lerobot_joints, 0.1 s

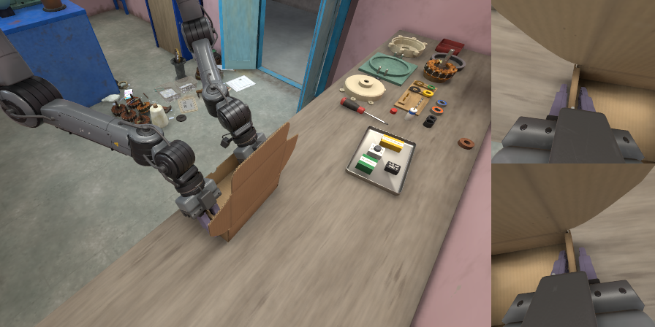R joints 14 3 -30 73 14 -52 14, 591 -106 817, 58 -1 -82, 6 -100 5, 24. L joints 13 5 -35 75 22 -55 17, 575 114 815, 57 8 -82, 6 -100 -5, 24. Torso joints 535. Base. Camera 827 -270 1409, -42 48 -77, 74 68 2
{"right_j1.pos": 13.7, "right_j2.pos": 3.0, "right_j3.pos": -30.1, "right_j4.pos": 73.2, "right_j5.pos": 13.9, "right_j6.pos": -52.5, "right_j7.pos": 13.5, "right_grip.pos": 26, "left_j1.pos": 13.1, "left_j2.pos": 4.5, "left_j3.pos": -35.0, "left_j4.pos": 74.8, "left_j5.pos": 22.2, "left_j6.pos": -54.7, "left_j7.pos": 17.4, "left_grip.pos": 26, "t1.pos": 534.5, "forward.pos": 0.0, "left.pos": 0.0, "turn_left.pos": 0.0}

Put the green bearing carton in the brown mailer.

{"right_j1.pos": 13.6, "right_j2.pos": 3.2, "right_j3.pos": -30.1, "right_j4.pos": 74.5, "right_j5.pos": 14.1, "right_j6.pos": -53.6, "right_j7.pos": 13.3, "right_grip.pos": 26, "left_j1.pos": 13.0, "left_j2.pos": 4.6, "left_j3.pos": -35.1, "left_j4.pos": 75.3, "left_j5.pos": 22.3, "left_j6.pos": -55.2, "left_j7.pos": 17.3, "left_grip.pos": 26, "t1.pos": 534.7, "forward.pos": 0.0, "left.pos": 0.0, "turn_left.pos": 0.0}
